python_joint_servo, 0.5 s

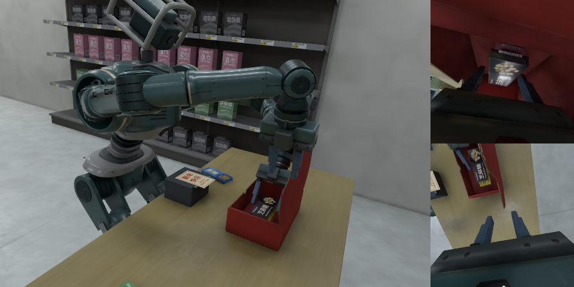R joints 108 29 -97 58 -67 94 -60, 585 -196 268, 0 20 -98, 100 0 0, 40. L joints 86 28 -104 83 -64 45 -49, 510 2 52, 1 -60 -80, 100 0 1, 72. Torso joints 315. Base. Camera 710 -808 534, -41 84 -34, 88 47 9
right.servo_j([1.892, 0.509, -1.701, 1.008, -1.167, 1.646, -1.052])
right.gripper.move(0.040)
left.servo_j([1.494, 0.483, -1.815, 1.452, -1.120, 0.780, -0.855])
left.gripper.move(0.072)
torso.move(0.315)
base.move(0.000, 0.000, 0.000)

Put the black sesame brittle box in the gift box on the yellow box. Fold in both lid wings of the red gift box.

right.servo_j([1.873, 0.478, -1.704, 0.956, -1.178, 1.633, -1.077])
left.servo_j([1.635, 0.528, -1.785, 1.516, -1.095, 0.915, -0.770])
